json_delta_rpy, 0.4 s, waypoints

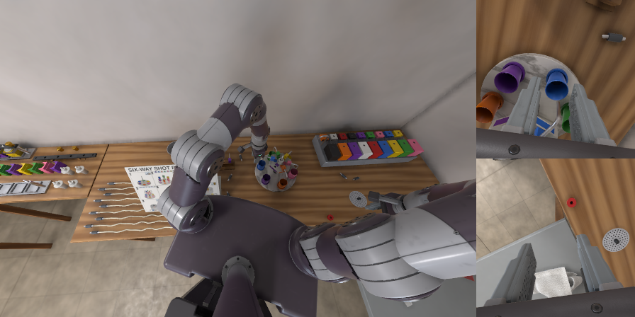R 236 -413 328, 0 0 -100, 100 8 0, 48. L 436 49 181, 0 0 -100, 88 47 0, 35. Base. Camera 5 17 922, 47 14 -87, 29 -96 0

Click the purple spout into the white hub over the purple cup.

{"right": {"position": {"x": -0.1, "y": 0.1, "z": 0.0}}, "left": {"position": {"x": 5.0, "y": 62.4, "z": -12.3}, "rotation": {"roll": 0.4, "pitch": 0.2, "yaw": -36.5}}}
